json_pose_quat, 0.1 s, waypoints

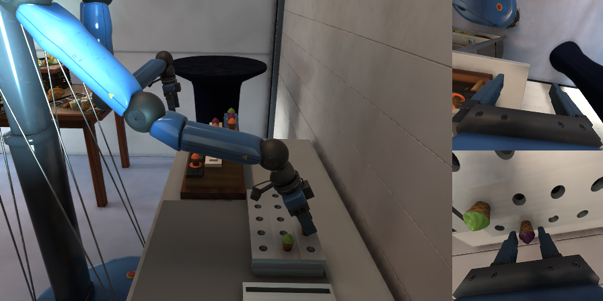R 743 -317 100, 48 0 -88, 0 100 0, 43. L 283 442 148, 15 1 -99, 0 100 1, 94. Base. Camera 531 -1005 638, 0 90 -44, 100 1 1
{"right": {"position": [0.743, -0.317, 0.100], "rotation": [0.246, -0.002, 0.969, -0.001], "gripper": 0.043}, "left": {"position": [0.283, 0.442, 0.148], "rotation": [0.073, 0.000, 0.997, 0.003], "gripper": 0.094}, "base": [0.000, 0.000, 0.000]}

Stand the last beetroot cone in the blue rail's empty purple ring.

{"right": {"position": [0.743, -0.317, 0.093]}}
